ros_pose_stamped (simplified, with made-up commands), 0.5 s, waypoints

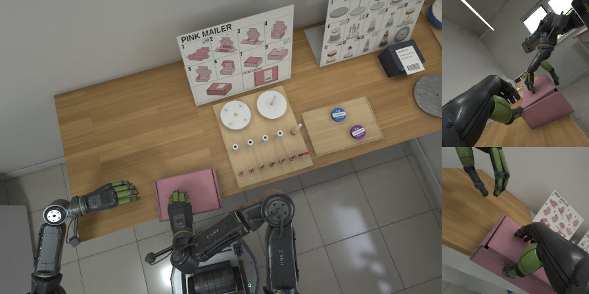R 407 31 83, 23 2 -97, 97 3 23, 80, tips 15 3 125, 21 96 126, 4 100 126, -13 95 121, -27 93 108. L 474 165 135, 5 -67 -74, -6 74 -67, 16, tips 15 -31 124, 21 -62 125, 4 -62 125, -12 -62 121, -28 -64 109. Base. Camera 376 -121 1050, 22 -4 -97, -21 -98 0
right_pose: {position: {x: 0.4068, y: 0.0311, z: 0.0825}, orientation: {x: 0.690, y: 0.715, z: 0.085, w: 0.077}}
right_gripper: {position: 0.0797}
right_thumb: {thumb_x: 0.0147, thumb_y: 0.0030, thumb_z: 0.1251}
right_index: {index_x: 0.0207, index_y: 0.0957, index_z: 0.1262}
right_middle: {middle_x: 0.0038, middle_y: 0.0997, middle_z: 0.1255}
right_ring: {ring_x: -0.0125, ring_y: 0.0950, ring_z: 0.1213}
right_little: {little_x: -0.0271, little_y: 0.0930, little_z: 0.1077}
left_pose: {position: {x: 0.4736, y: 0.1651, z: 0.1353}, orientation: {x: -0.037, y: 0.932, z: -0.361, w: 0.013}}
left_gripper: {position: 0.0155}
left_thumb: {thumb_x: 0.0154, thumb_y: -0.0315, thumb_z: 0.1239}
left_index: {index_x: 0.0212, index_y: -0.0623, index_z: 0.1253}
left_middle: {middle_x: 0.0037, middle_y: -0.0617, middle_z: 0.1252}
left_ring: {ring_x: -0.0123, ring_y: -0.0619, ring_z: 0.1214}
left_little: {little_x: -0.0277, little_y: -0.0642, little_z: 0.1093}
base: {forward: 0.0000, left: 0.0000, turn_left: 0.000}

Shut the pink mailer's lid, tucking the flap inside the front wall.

right_pose: {position: {x: 0.4045, y: 0.0307, z: 0.0736}, orientation: {x: 0.689, y: 0.715, z: 0.089, w: 0.080}}
right_gripper: {position: 0.0567}
right_thumb: {thumb_x: 0.0151, thumb_y: 0.0171, thumb_z: 0.1249}
right_index: {index_x: 0.0207, index_y: 0.0861, index_z: 0.1267}
right_middle: {middle_x: 0.0042, middle_y: 0.0928, middle_z: 0.1260}
right_ring: {ring_x: -0.0125, ring_y: 0.0906, ring_z: 0.1212}
right_little: {little_x: -0.0281, little_y: 0.0916, little_z: 0.1085}
left_pose: {position: {x: 0.4745, y: 0.1652, z: 0.1349}, orientation: {x: -0.037, y: 0.932, z: -0.361, w: 0.013}}
left_thumb: {thumb_x: 0.0155, thumb_y: -0.0313, thumb_z: 0.1240}
left_index: {index_x: 0.0212, index_y: -0.0622, index_z: 0.1253}
left_middle: {middle_x: 0.0037, middle_y: -0.0619, middle_z: 0.1253}
left_ring: {ring_x: -0.0123, ring_y: -0.0630, ring_z: 0.1215}
base: {forward: 0.0000, left: 0.0002, turn_left: 0.000}
